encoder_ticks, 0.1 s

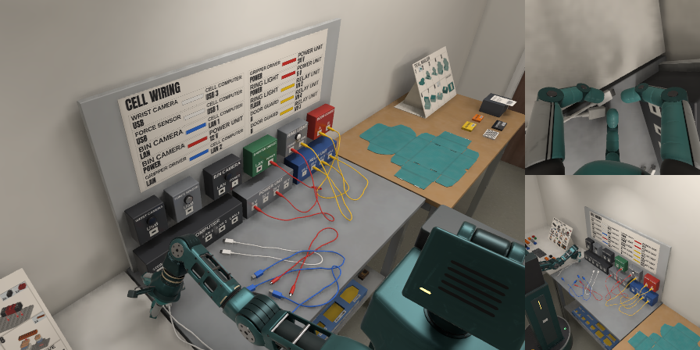R joints 87 62 46 35 -102 52, 187 -656 25, 9 -52 -85, -77 -58 27, 28, tips 0 -22 136, 19 11 137, -19 11 137. Torso joints 485. Base. Camera 435 14 976, -57 -55 -61, -70 71 1
3037,2755,2574,2450,889,2642,28,0,-22,136,19,11,137,-19,11,137,485,0,0,2048

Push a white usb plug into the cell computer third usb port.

3036,2802,2445,2442,960,2598,28,0,-22,136,20,11,137,-20,11,137,485,0,0,2048
